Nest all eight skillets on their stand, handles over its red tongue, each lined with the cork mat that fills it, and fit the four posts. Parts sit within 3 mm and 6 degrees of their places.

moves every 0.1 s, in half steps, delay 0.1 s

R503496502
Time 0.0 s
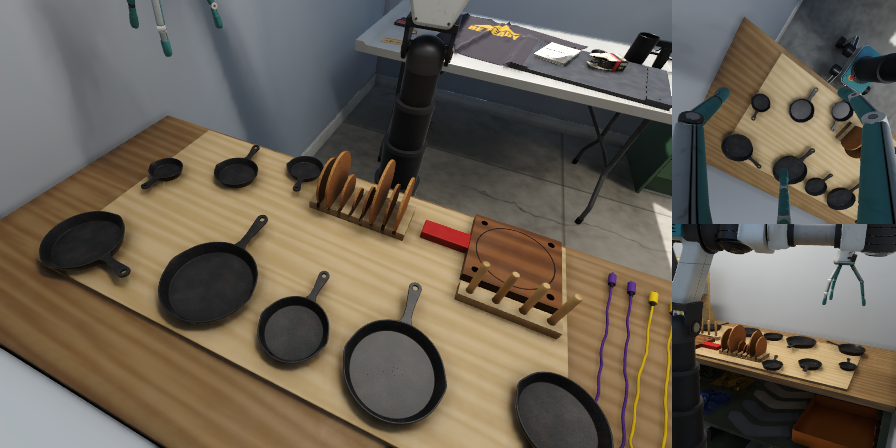C547 R422568441500600500594500466175t500404700i583548700m417548700e426511531

Rt500498499i502501499m498501499
Rt500490495i509505495m491505495
Rt500480490i517510489m483510489
Rt500477486i520512485m480512485
Rt500483489i515509488m485509488
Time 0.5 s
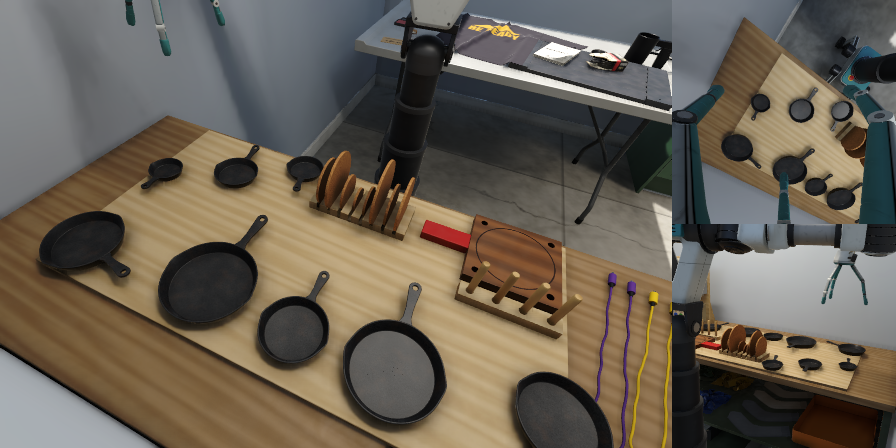C547 R422568441500600500594500466175t500387692i596555692m404555692e426511531

hold
hold
hold
hold
B499500504
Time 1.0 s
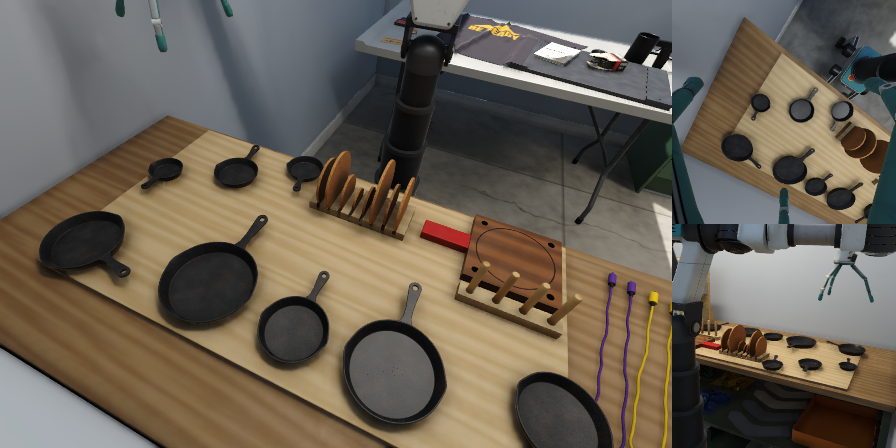C547 R422568441500600500594500466175t500375683i607562682m393562682e426511531

B497499515
B495498529
B492496542
B490495554
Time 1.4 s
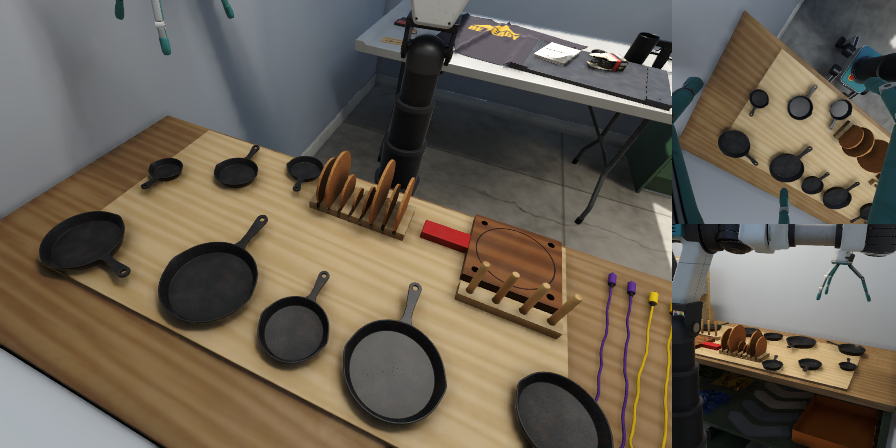C547 R427568432500600500597500474175t500375683i607562682m393562682e424511522

B489494564
B488494570
B487494573
R503498502 B487494574
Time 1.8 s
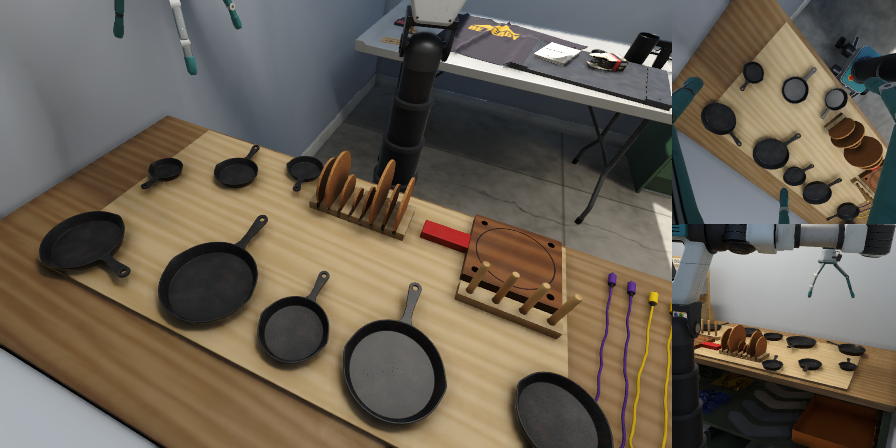C547 R441568410500600500600500494175t500375683i607562682m393562682e420511498

B488494571
B488495565
B490496556
B492497544
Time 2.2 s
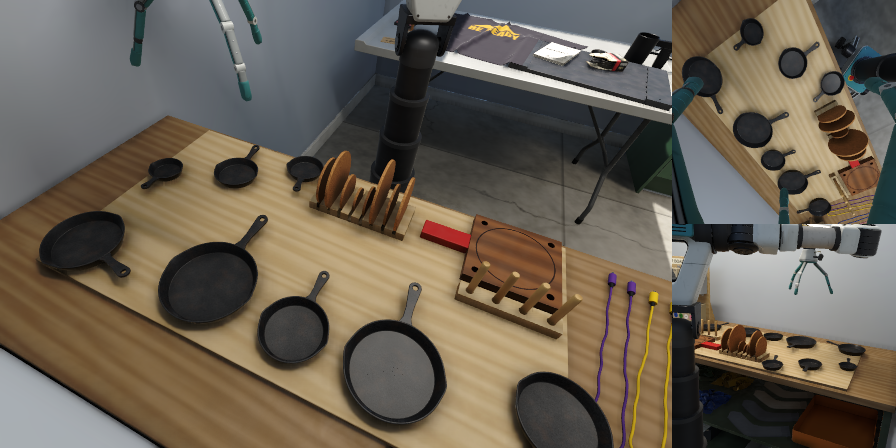C547 R459568392500600500599500514175t500375683i607562682m393562682e422511475

B495497531
B497498517
hold
hold
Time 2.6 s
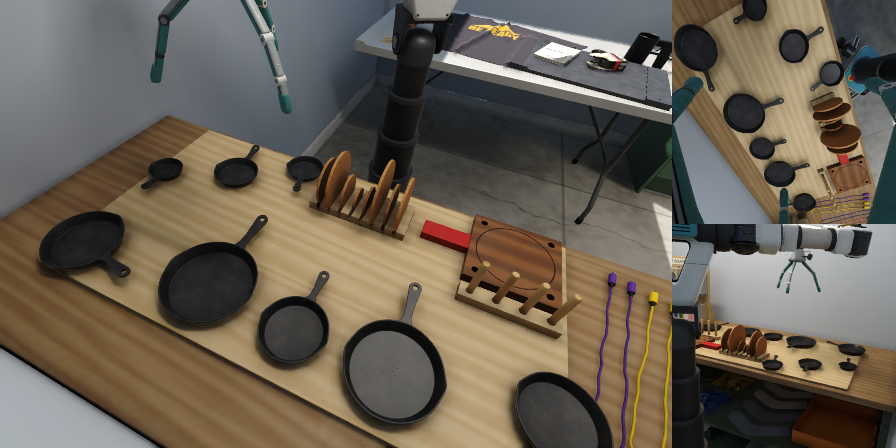C547 R466568388500600500598500520175t500375683i607562682m393562682e423511467

hold
hold
hold
R499500497500508500500t500507502i495497502m505497502
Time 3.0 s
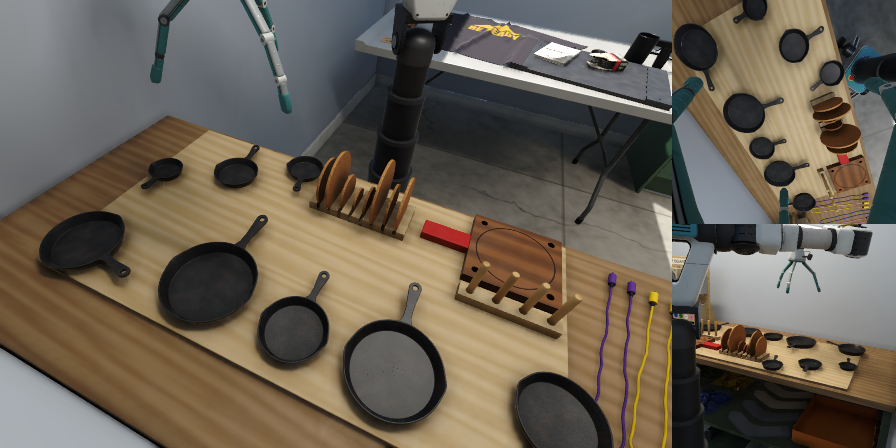C547 R465568388500600500598500520175t500375683i607562682m393562682e423511468

R498504492500516500500t500512506i490494507m510494507
R494512483500528500500t500512507i490494508m510494508
R492518477500538500500t500510507i494496505m506496505
R490522472500546500500i494497504m506497504
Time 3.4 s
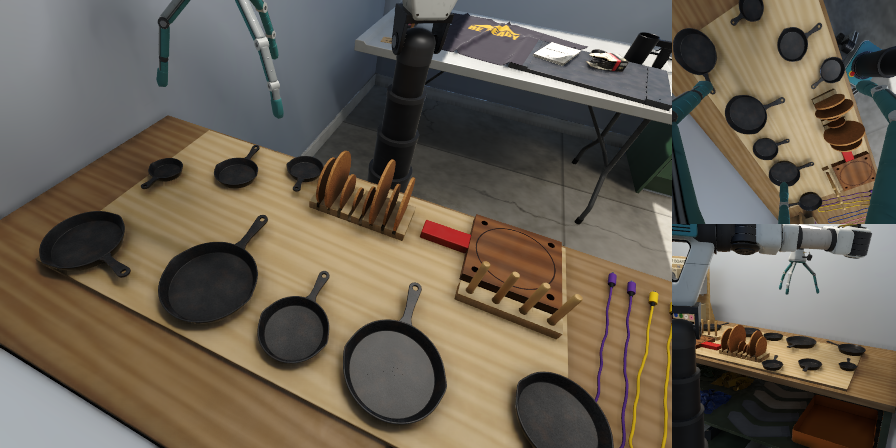C547 R465569386500600500600500510175t500388690i598556690m402556690e423512466

R490522469500550500500t500507503i490494505m510494505
R489522466499550502500t500501501i498499502m502499502
R489522466499550502500t500504502i496498502m504498502
R488524468499550502500t500509504i490494504m510494504
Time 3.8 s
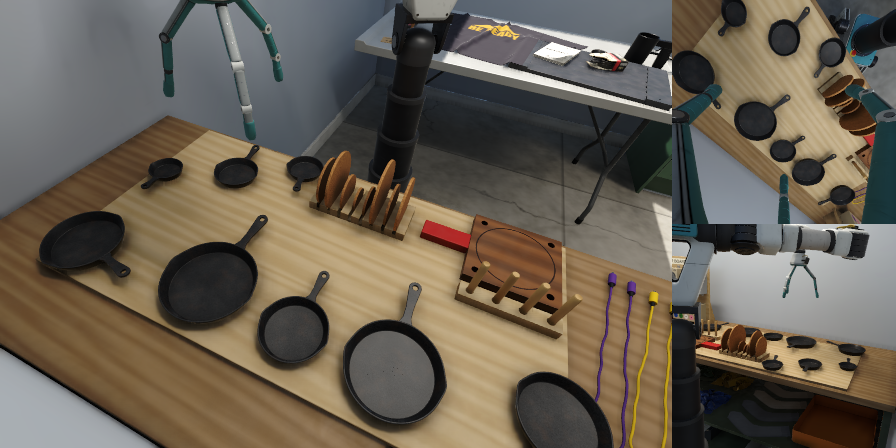C547 R463573380500600500598500483175t500394694i591553693m409553693e424513462

R488524468500552500500t500498499i501501500m499501500
R488524468500552500500
R489522466498552499500
R489522466497550501500
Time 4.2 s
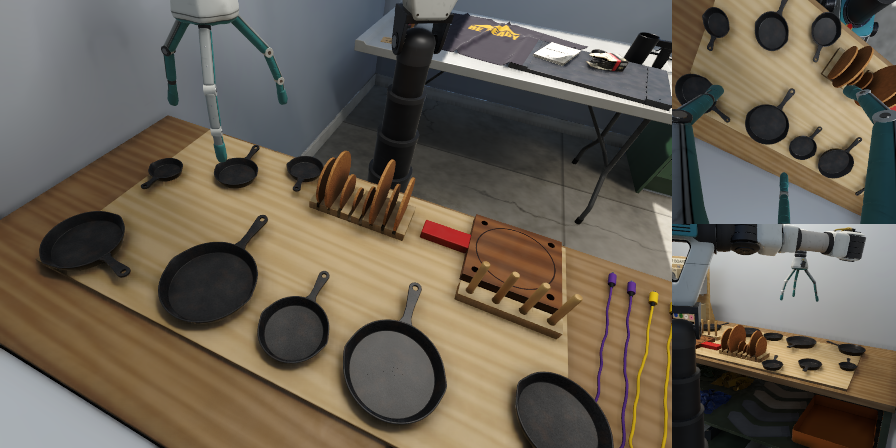C547 R460578374500600501588500452175t500393693i592553694m408553694e426515459

R488522468499550502500i501500499m499500499
R488524468499550502500
R488524468500552500500
R488524468500552500500
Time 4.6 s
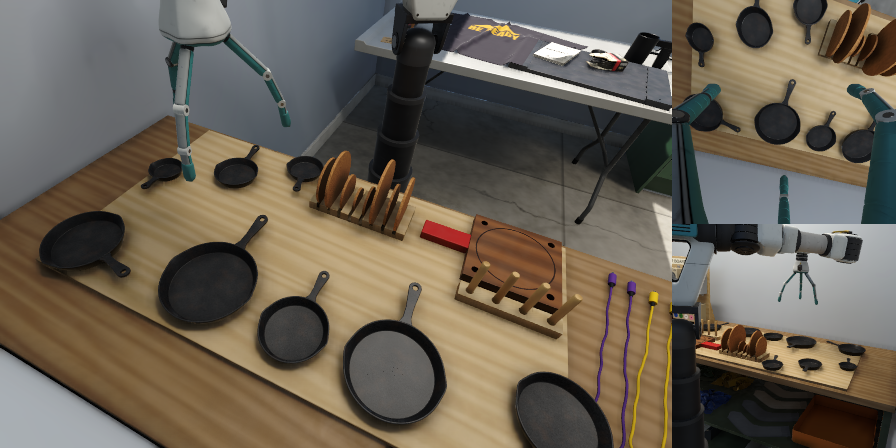C547 R458582369500600501573500432175t500393693i593553693m407553693e427517455

R488524468500552500500
R490526469499550502500
R490526469499550502500
R489528471497550501500
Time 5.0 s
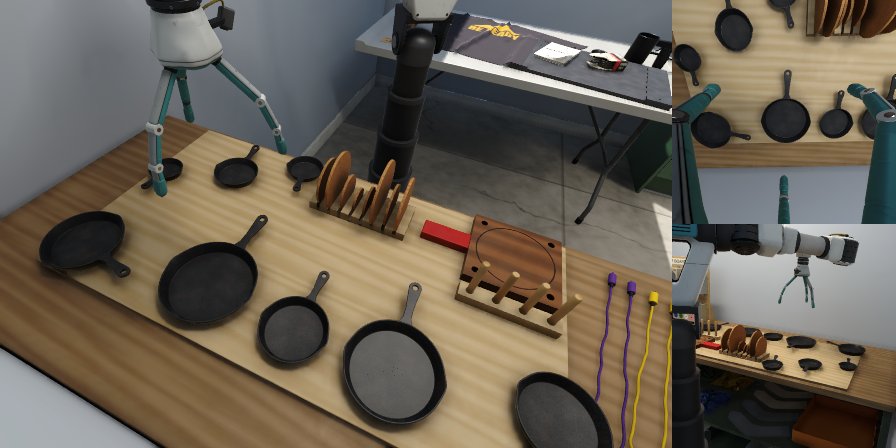C547 R456587363500600501550501414175t500393693i593553693m407553693e429520451

R490528472497552501500e511510481
R489528474499552502500e513506477
R490528472500552500500
R492530473500550500500
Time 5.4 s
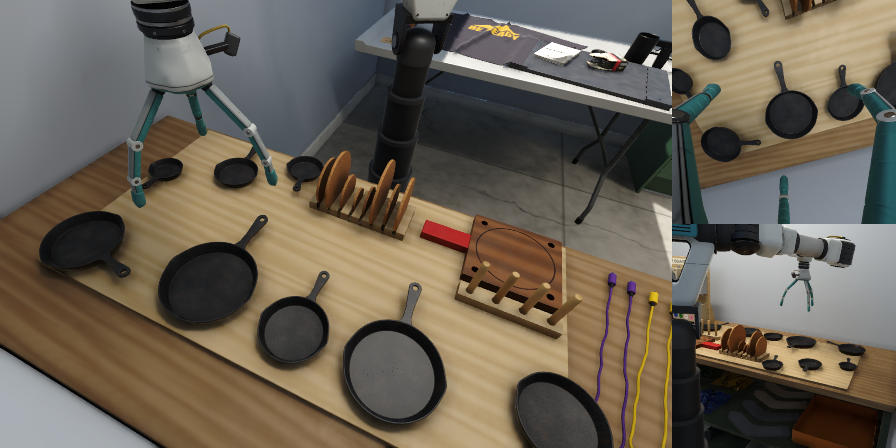C547 R454592358500600500523500403175t500393693i593553693m407553693e431521447

R491532475500550500500
R492534477499550502500
R491534479499552502500
R491534479497552501500
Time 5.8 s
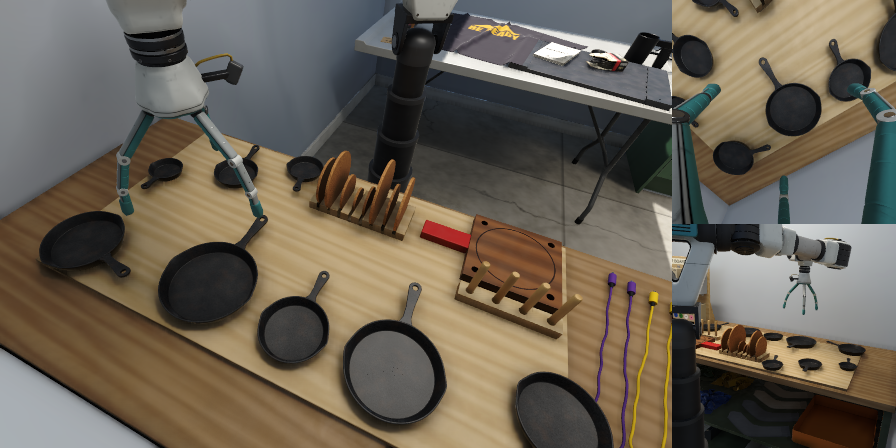C547 R452597354500600501495501400175t500393693i593553693m407553693e434523444

R494534478497552501500
R493536480498550499500
R494536483500550500500
R494538483500550500500
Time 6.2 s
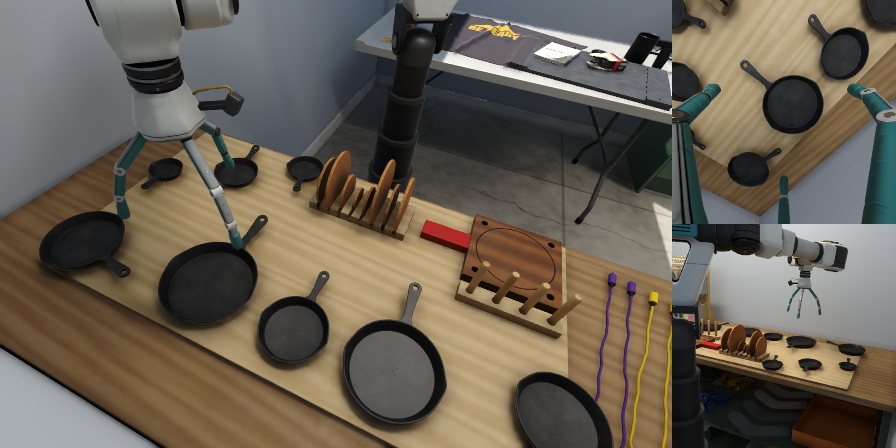C547 R450604349500600500463500407175t500393693i593553693m407553693e436526441

R495538484499552502500
R494538485499552502500
R496540486499552502500
R495540488500550500500
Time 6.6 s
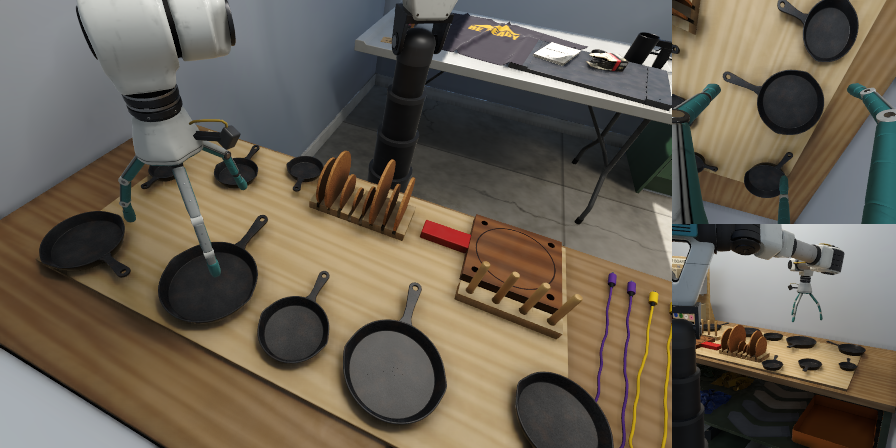C547 R449611346500600500438500421175t500393693i593553693m407553693e438529438

R497540489500550500500
R498540492500550500500
R499540493497552501500
R498542495497552501500e514516487
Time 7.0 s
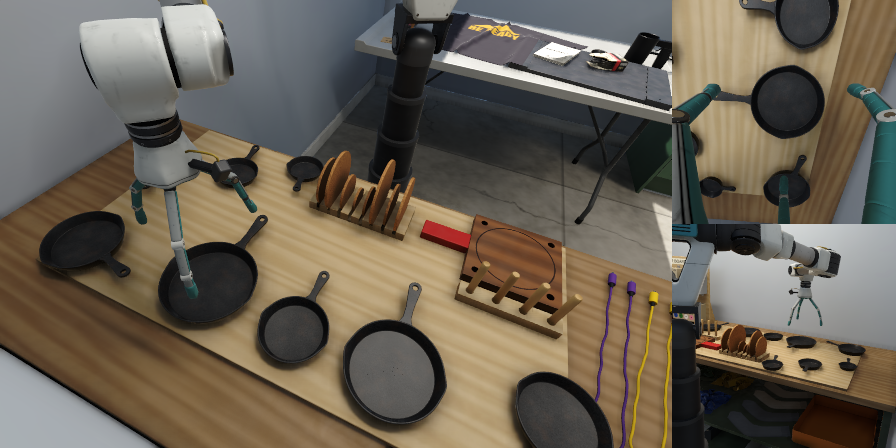C547 R448617345500600501421501439175t500393693i593553693m407553693e441532436

R499542497499552502500
R498542499500550500500
R501542498500550500500
R502542501500550500500
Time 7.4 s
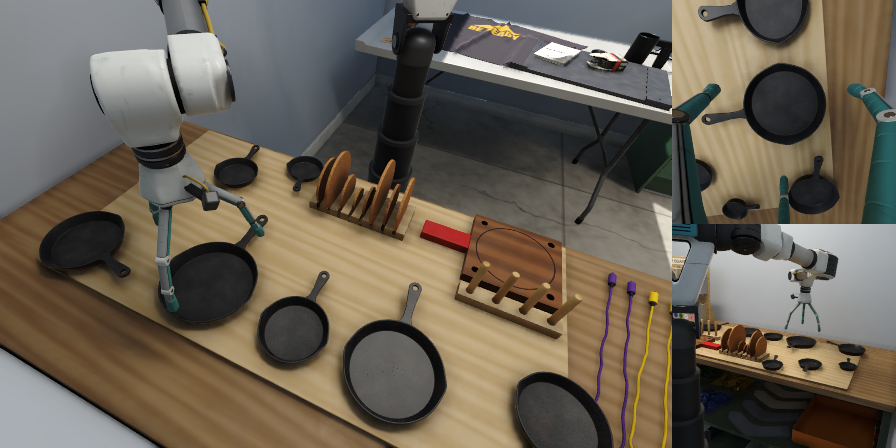C547 R448625344500600500407500464175t500393693i593553693m407553693e443535435

R502540501500548500500
R501534503499542502500
R503524502497532501500
R503514504
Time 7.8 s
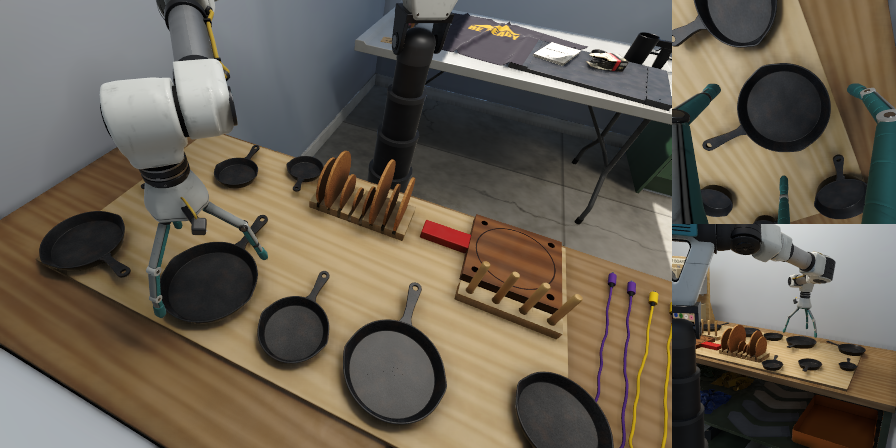C547 R448631343500600501401500490175t500393693i593553693m407553693e444538434

R502504505500510500500
hold
R501496503
hold
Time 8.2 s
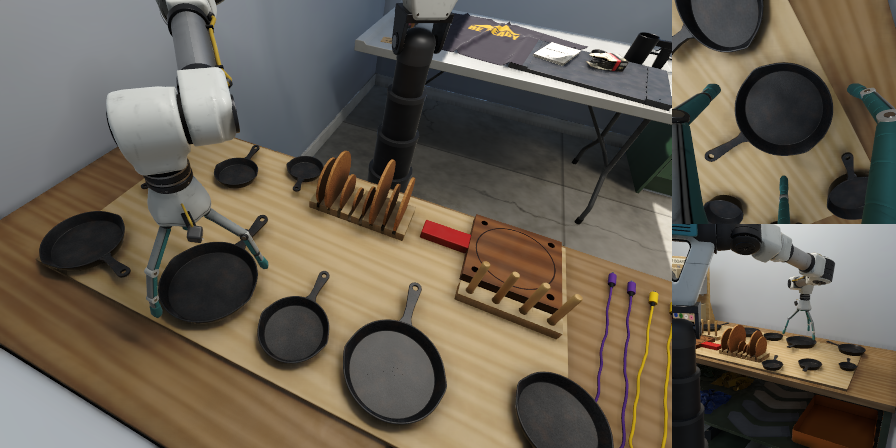C547 R448633343500600500400500496175t500393693i593553693m407553693e444538434

hold
R503508504
R503522504497500501500
R503536504
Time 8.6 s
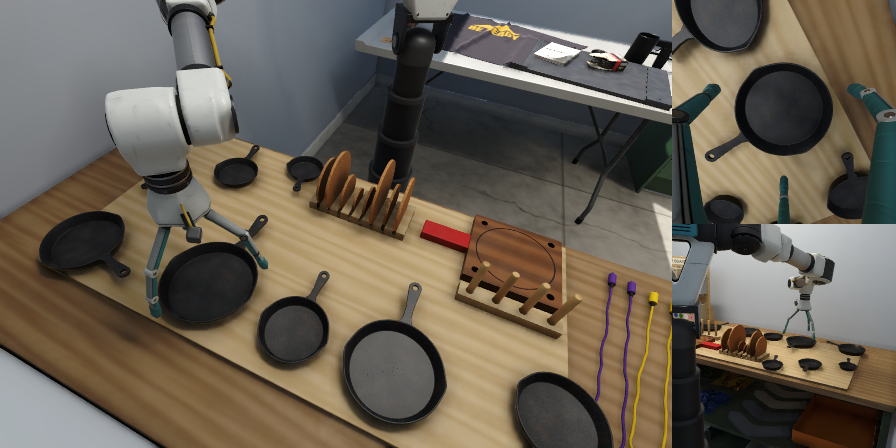C547 R448634343500600500400500496175t500393693i593553693m407553693e445539434

R503542504
R503540504
R503534504
R502520501
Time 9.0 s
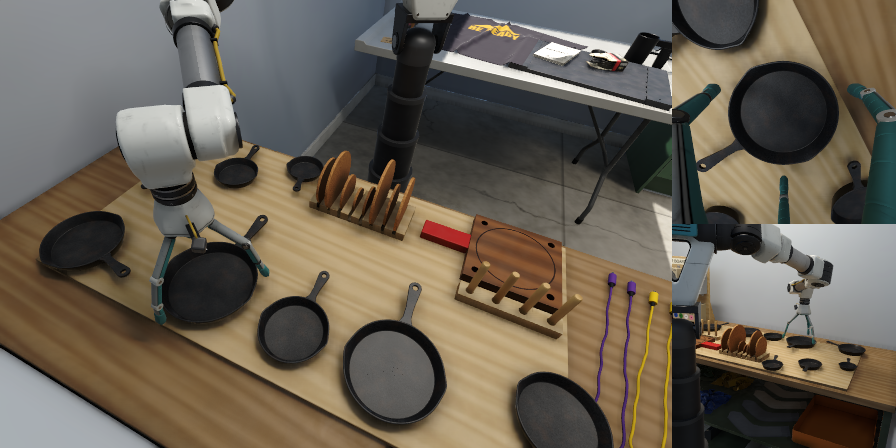C547 R448641343500600500400500496175t500393693i593553693m407553693e446542433

hold
hold
hold
hold
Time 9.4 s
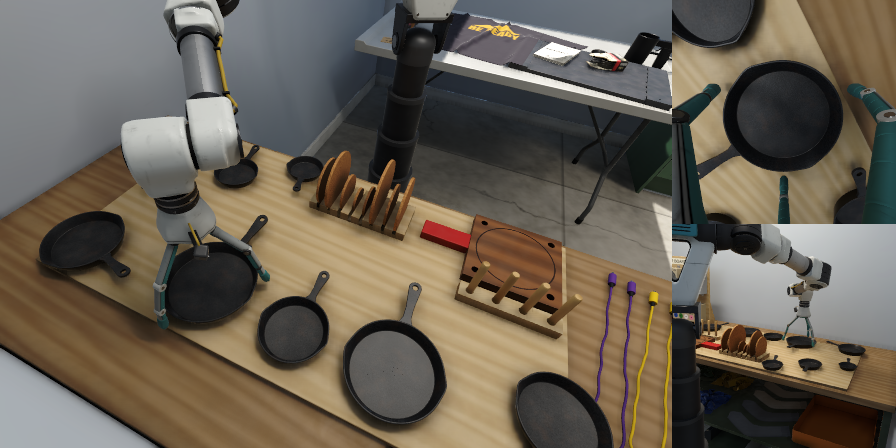C547 R448643343500600499400500496175t500393693i593553693m407553693e447542433

hold
R503496504
R503494506
R505492507
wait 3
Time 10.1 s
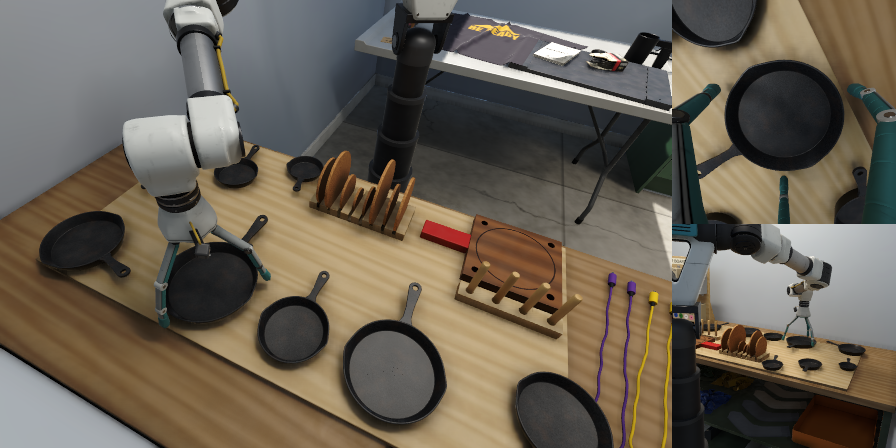C547 R448642344500600499400500496175t500393693i593553693m407553693e446542433

Rt500501501
Rt500507504i495497504m505497504
Rt500512507i490495507m510495507
Rt500512505i490494506m510494506
Rt500511502i489494503m511494503
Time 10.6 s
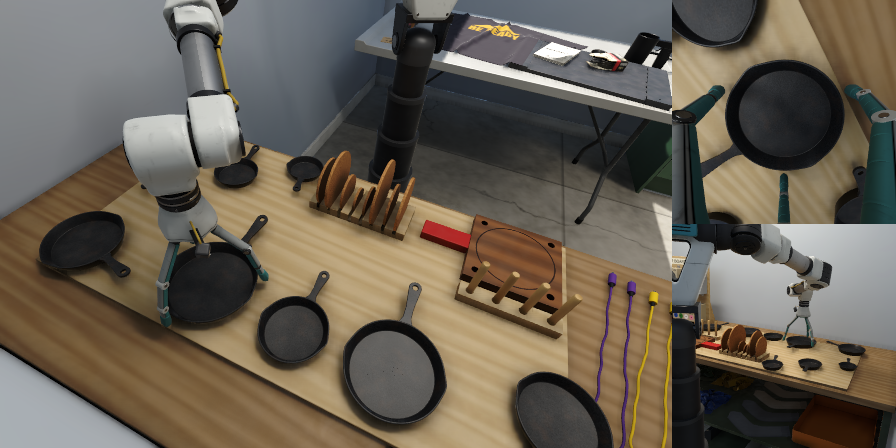C547 R448642344500600499400500496175t500404699i585549699m416549699e446542433

Rt500503501i494496502m506497502
Rt500514505i479488507m518489506
Rt500526507i465479509m533481508
Rt500530506i461477508m537479507
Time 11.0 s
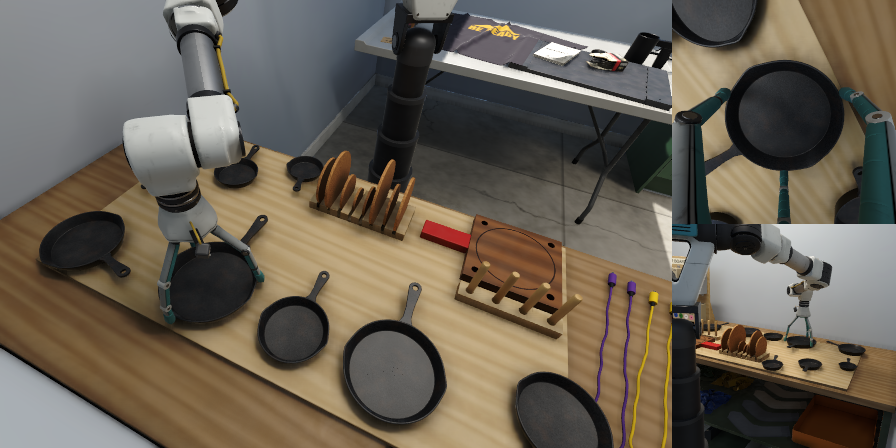C547 R448642344500600499400500496175t500407700i583548699m419546700e446542433

R501486503i461476508
R501468503500498500500m537479507e496484495
R503434502500492500500i461474508
R508398502500482500500
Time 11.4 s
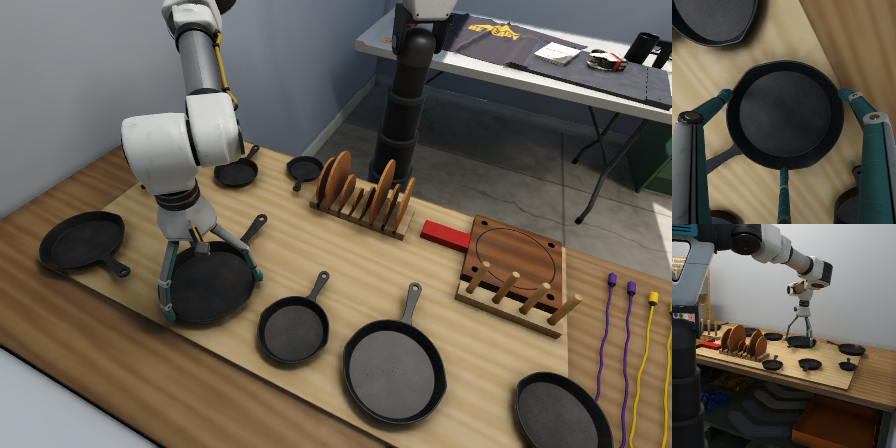C547 R448638343500600500400500494173t500408700i582549699m420547700e445540434

R521366507499474502500
R536358513500468500500
R559364517500466500500
R582378521500464500500
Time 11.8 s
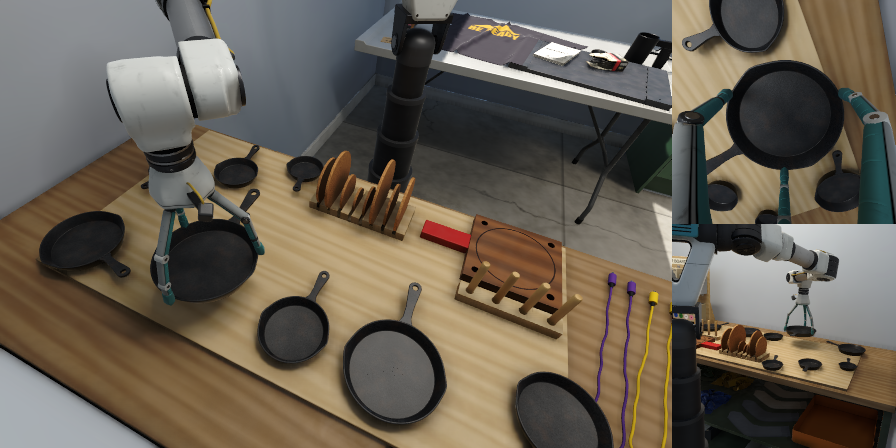C547 R454617345500600499403500477173t500408700i582548699m421547700e440533437

R603400525502464501500
R620420530502464501500
R629440531500466500500e510494487
R637458533501466498500e516498479
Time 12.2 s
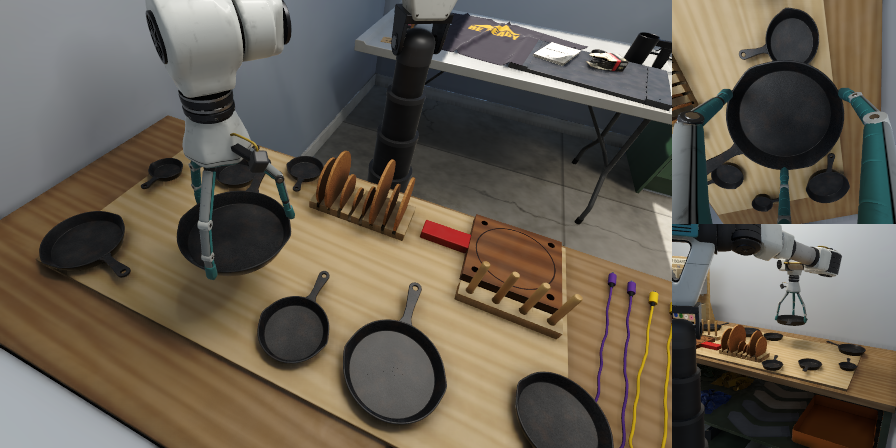C547 R473606349499600499409499458173t500408700i582548699m421547700e440530437

R639472534501466498500e522502473
R642480533503464499500e529510468
R642482533500464500500e534514464
R644484534500464500500e537512461
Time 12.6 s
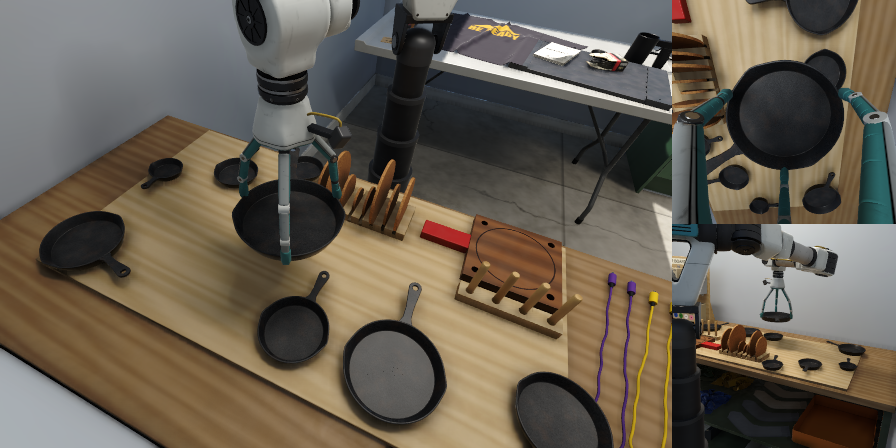C547 R493604353500600499418499443173t500408700i583548699m421547700e444531432

R641484535500464500500
R641484535501466498500
R642484533501466498500
R641486535502466501500
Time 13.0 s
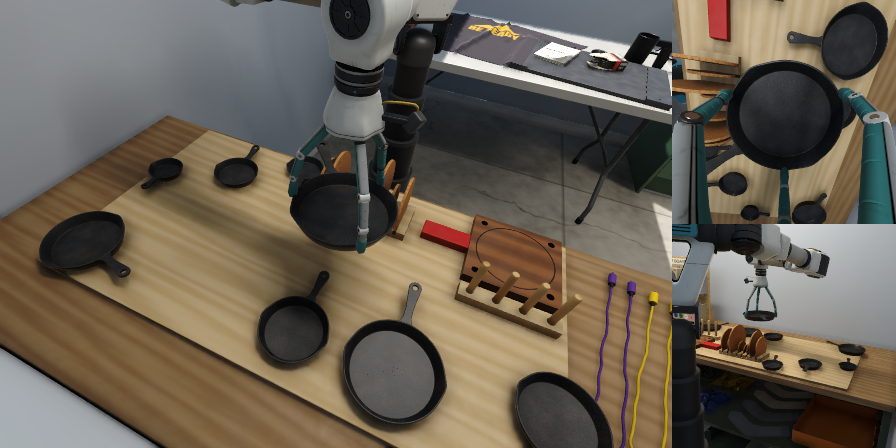C547 R515602358500600499431499428173t500408700i582548699m421547700e451533425

R643486536500464500500
R643484536500464500500e572512448
R642484533501464498500e576508449
R642484533501464498500e583506450
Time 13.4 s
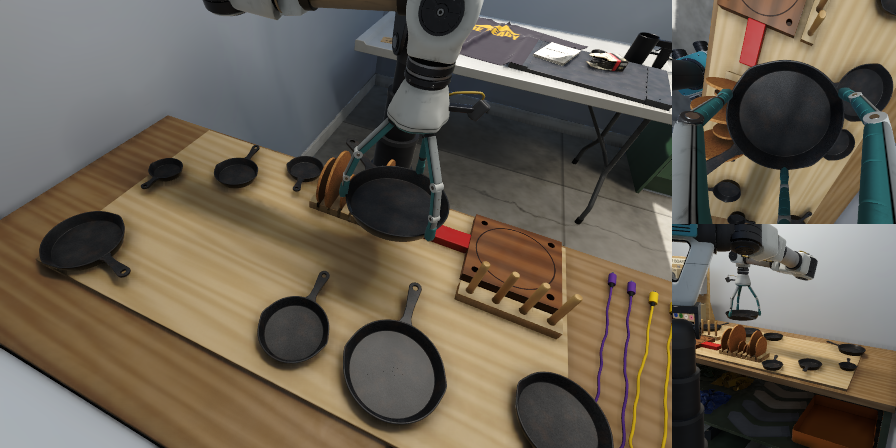C547 R538601363500600499447499415173t500408700i583548699m421547700e463536416

R642484533500464500500e589506451
R641484535500464500500e594508454
R642486533500466500500t501528506i461473508m535478507e599506457
R641492535500466500500e604508461
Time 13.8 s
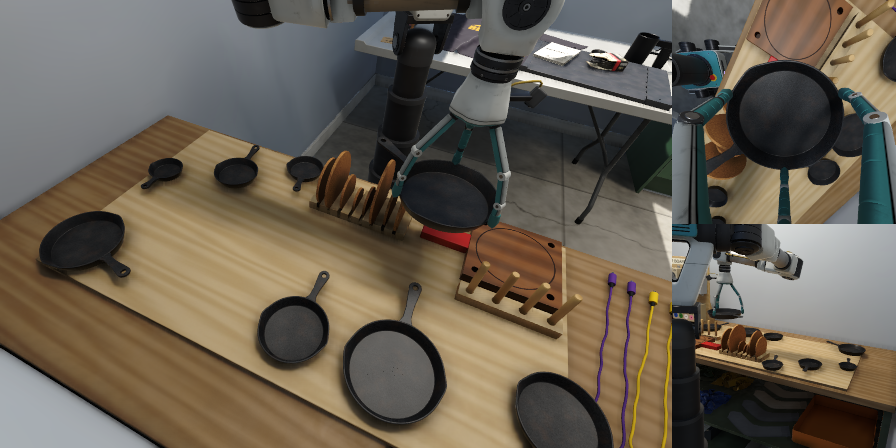C547 R561600367500600499465500406173t500408700i583548699m421547700e479538408

R639500534500464500500e605508467
R637510533500464500500e610510472
R631532532500464500500e605516480
R620554530500466500500e600526489
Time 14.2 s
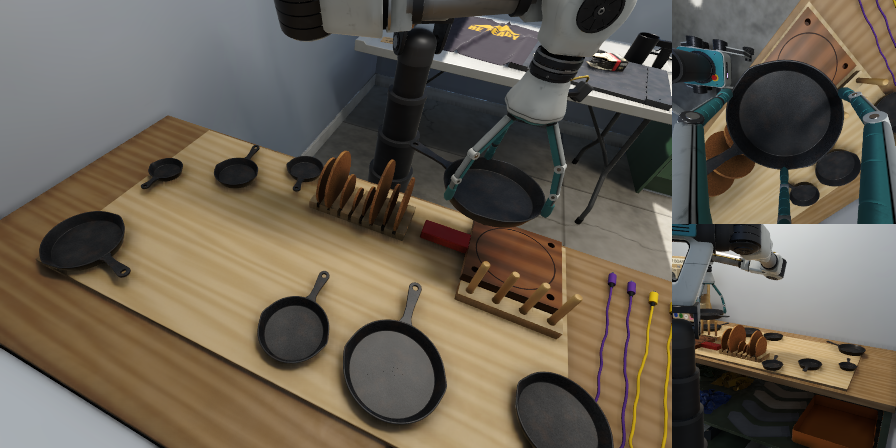C547 R583603372500600500484500401173t500408700i583548699m421546701e497539403

R598580525500466500500e582536500
R573600520499466497500e562544507
R543598513499470497500t501528505m534478506e537542511
R521584507498476499500t501528505e521536512
